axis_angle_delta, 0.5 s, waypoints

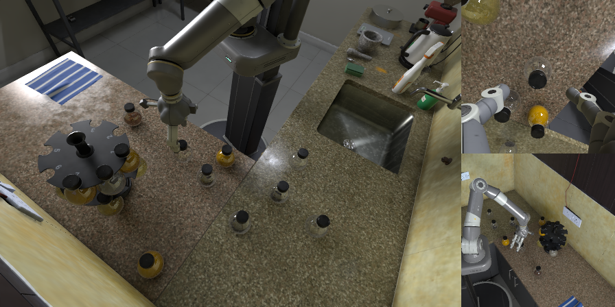R 441 200 155, -3 3 -100, -68 -73 0, 92, tips 0 -59 176, 30 124 157, 0 57 179, -30 125 157. Camera 659 682 840, -39 -39 -83, -80 59 10

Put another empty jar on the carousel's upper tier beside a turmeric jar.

position: -0.2 0.2 -4.2; rotation: -0.37 0.74 0.56 0.1; gripper: 6.3; thumb: 0.0 1.6 0.0; index: 0.0 -0.1 0.1; middle: 0.0 -1.7 0.0; ring: 0.0 0.0 0.0
